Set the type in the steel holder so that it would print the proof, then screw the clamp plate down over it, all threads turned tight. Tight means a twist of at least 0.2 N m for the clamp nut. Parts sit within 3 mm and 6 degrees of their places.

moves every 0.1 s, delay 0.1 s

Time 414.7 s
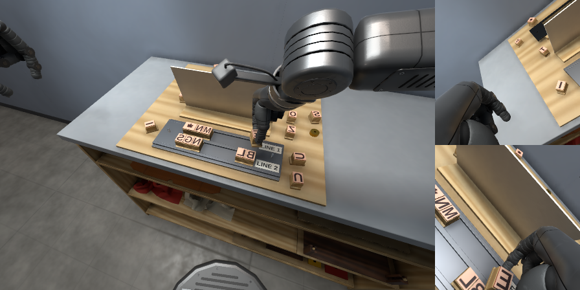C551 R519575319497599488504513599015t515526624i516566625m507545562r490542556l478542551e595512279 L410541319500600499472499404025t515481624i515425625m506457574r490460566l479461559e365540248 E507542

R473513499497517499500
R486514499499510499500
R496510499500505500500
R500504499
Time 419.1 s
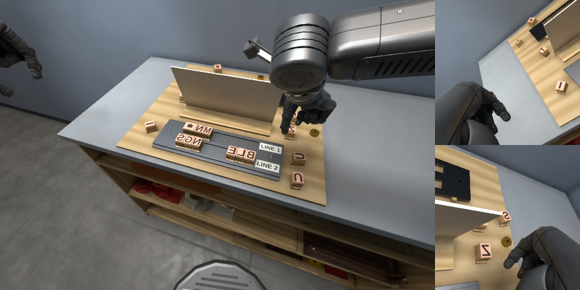C551 R546575327499600498582502557020t515522624i515571625m506543574r490541566l478539559e593507277 L410541319500600499472499404025t515481624i515425625m506457574r490460566l479461559e365540249 E507542

R542501537501525499500e495508509
R537505540501525499500e488511515
R534510539501524499500
R531513535501522499500
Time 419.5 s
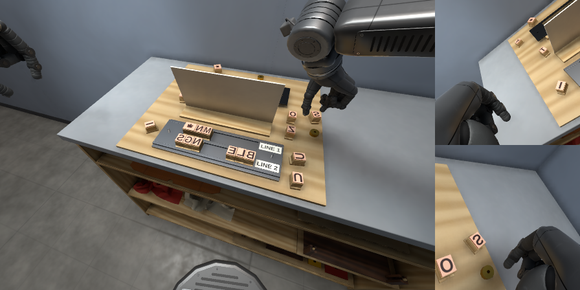C551 R563576342499600499597501524020t515522624i515571625m506543574r490541566l478539559e592511280 L410541319500600500472500404025t515481624i515425625m506457574r490460566l479461559e365540248 E507542

R524514526501518499500
R516513516501512499500
R508508506501506499500
R503502501
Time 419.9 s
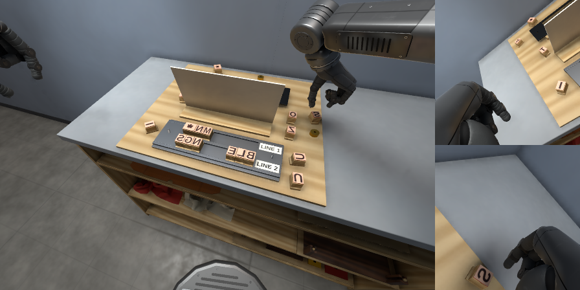C551 R573581354500600499600500498020t515522624i515571625m506543574r490541566l478539559e587518287 L410541319500600499472499404025t515481624i515425625m506457574r490460566l479461559e365540248 E507542

hold
hold
hold
R502508502
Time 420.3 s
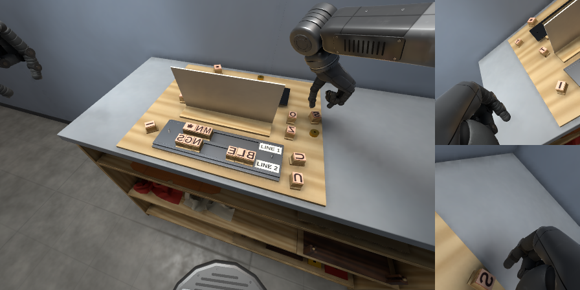C551 R574582354501600500600499496020t515522624i515571625m506543574r490541566l478539559e586519288 L410541319500600500472500404025t515481624i515425625m506457574r490460566l479461559e365540248 E507542

R503515504
R504519504
R503518503
R502515501
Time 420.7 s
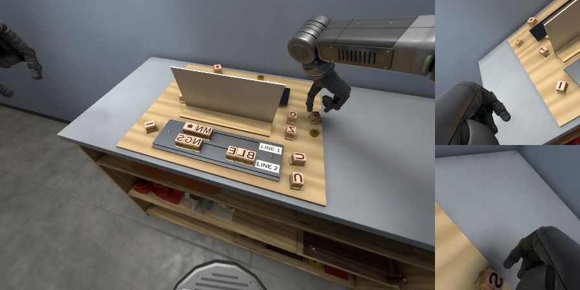C551 R575588356500600500600500496020t515522624i515571625m506543574r490541566l478539559e586522289 L410541319500600499472499404025t515481624i515425625m506457574r490460566l479461559e365540248 E507542

R501511499t500502500i500498500
R501506499
R501503499t500506499i500494499m500500498r500500498l501500499
Rt499503500i499497500m500501500r500500501l501500500
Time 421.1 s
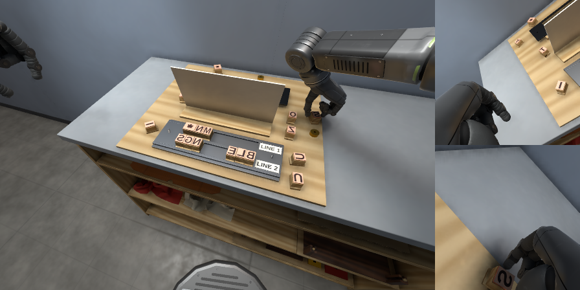C551 R575593356500600500600499496017t516525624i515569625m506543574r490541565l478539559e586525290 L410541319500600499472499404025t515481624i515425625m506457574r490460566l479461559e365540248 E507542

Rt499503500i499497500m500500501r500500501
Rt500502501i500497501
Rt500503500i500496500
Rt500504500i500496500
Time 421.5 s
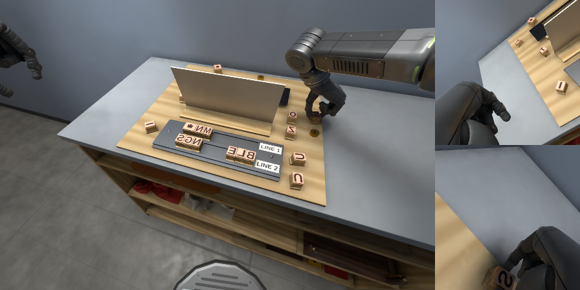C551 R575593356500600500600500496012t515528624i515565626m506543574r490540566l479539559e586525290 L410541319500600499472499404025t515481624i515425625m506457574r490460566l479461559e365540248 E507542

Rt500503499i500496499
Rt500507498i501492498m500500498r500500498l500500498
Rt501511497i502488496m500500497r500500497
Ri502489497m500500497r500500497l501500497
